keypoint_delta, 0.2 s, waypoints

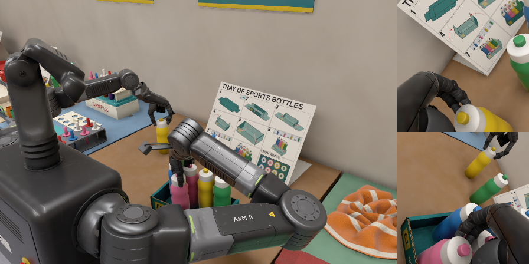R -81 552 739, 0 100 0, -22 0 98, 35, tips 15 20 124, 25 70 126, 6 69 125, -10 43 56, -22 41 51. L -174 555 1126, 1 100 0, -93 0 -36, 34, tips 15 -20 124, 24 -70 125, 6 -68 125, -10 -40 58, -21 -40 53. Base. Camera 699, -2 48 88, 100 4 0

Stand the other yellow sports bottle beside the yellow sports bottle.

R500500500497501513503501488t500499500i500501500m499500500r500500500l501499501 L502464501511499505483500494t502481496i498511498m500509497r500499499l500499499 B500500500
